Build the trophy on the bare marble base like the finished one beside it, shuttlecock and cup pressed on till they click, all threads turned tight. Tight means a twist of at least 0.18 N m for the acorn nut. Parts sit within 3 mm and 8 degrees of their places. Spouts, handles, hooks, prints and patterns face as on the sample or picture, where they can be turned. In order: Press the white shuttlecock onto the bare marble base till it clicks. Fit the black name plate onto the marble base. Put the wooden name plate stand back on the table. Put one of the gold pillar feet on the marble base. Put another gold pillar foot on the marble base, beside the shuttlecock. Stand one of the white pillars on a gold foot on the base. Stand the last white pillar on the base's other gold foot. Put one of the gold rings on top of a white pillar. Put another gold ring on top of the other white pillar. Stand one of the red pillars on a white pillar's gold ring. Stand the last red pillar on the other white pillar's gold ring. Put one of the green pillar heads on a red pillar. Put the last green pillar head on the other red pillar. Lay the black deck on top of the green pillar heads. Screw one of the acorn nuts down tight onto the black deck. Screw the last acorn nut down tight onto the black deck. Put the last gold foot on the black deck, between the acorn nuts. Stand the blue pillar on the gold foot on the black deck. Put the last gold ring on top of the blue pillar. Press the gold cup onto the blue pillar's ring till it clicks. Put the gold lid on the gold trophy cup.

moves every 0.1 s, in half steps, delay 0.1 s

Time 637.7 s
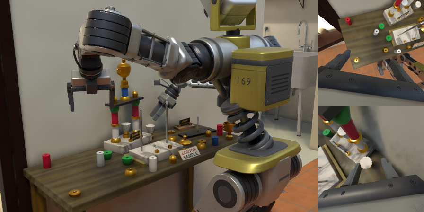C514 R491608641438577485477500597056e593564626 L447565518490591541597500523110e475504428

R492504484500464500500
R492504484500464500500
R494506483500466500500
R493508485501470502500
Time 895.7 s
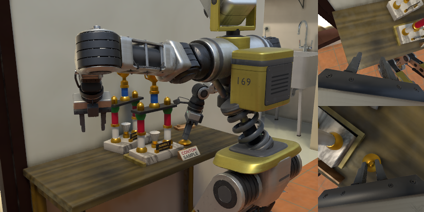C514 R527625615469595500498500600015e609545633 L447583518490591541597500523050e470513429

hold
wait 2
R500482500
R500462500
R498436501
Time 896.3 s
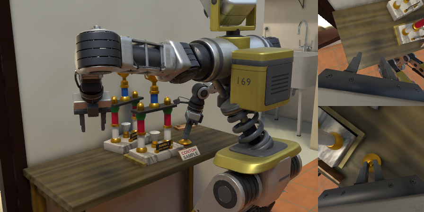C514 R527623615469595500498500600015e609545633 L447583518490591541597500523050e470513429

R497416499
R496402498
R494396494e504452507
R491394494
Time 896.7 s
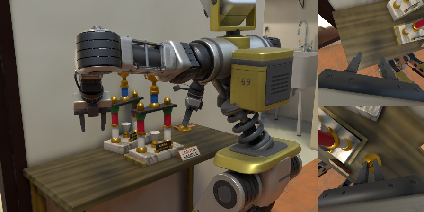C514 R527607615469595500499500600015e612538634 L447583518490591541597500523050e470513429

R489394493
R488396491
R484398489
R481398488
